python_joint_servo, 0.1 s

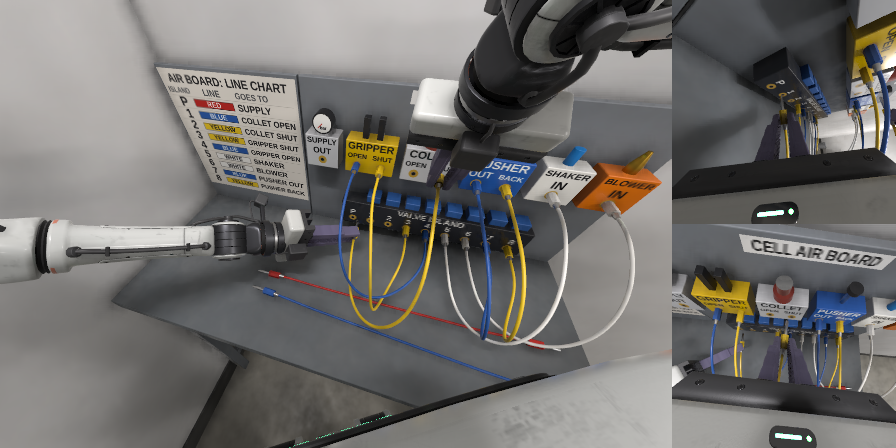R joints 134 51 -104 132 -85 98 -73, 402 -250 264, 44 -27 -86, -53 -85 0, 14. L joints 88 23 -119 93 41 14 117, 476 -132 77, 13 -93 -34, -18 -36 92, 13. Torso joints 335. Base. Head -13 47. Camera 148 -19 484, 66 -16 -73, -23 -97 0
right.servo_j([2.343, 0.883, -1.811, 2.297, -1.488, 1.710, -1.270])
right.gripper.move(0.014)
left.servo_j([1.529, 0.407, -2.084, 1.628, 0.723, 0.239, 2.038])
left.gripper.move(0.013)
torso.move(0.335)
base.move(0.000, 0.000, 0.000)
head.move(-0.231, 0.822)

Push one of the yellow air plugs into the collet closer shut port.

right.servo_j([2.317, 0.964, -1.835, 2.361, -1.560, 1.692, -1.316])
right.gripper.move(0.001)
left.servo_j([1.443, 0.320, -2.043, 1.554, 0.723, 0.268, 2.016])
left.gripper.move(0.000)
